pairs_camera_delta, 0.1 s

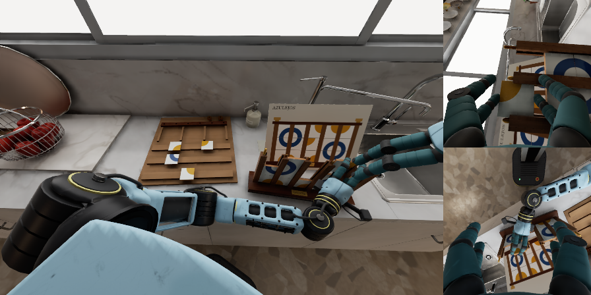R 306 60 246, 0 66 75, -85 -39 35, 112, tips 19 -66 131, 19 66 131, -19 66 131, -19 -66 131. L 399 75 475, 73 -54 42, 7 67 74, 66, tips 18 41 131, 19 -41 131, -19 -36 131, -19 35 131. Base. Head 32 49. Camera 1531, 0 -66 -75

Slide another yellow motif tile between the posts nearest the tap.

R: position x=+0 y=+0 z=+0 index index_x=+0 index_y=+0 index_z=+0 middle middle_x=+0 middle_y=+0 middle_z=+0 | L: position x=-1 y=+9 z=-4 grip=+1 thumb thumb_x=+0 thumb_y=+0 thumb_z=+0 index index_x=+0 index_y=+0 index_z=+0 middle middle_x=+0 middle_y=+10 middle_z=-2 ring ring_x=+0 ring_y=-12 ring_z=-2 | base forward=+0 left=+0 turn_left=+0.0
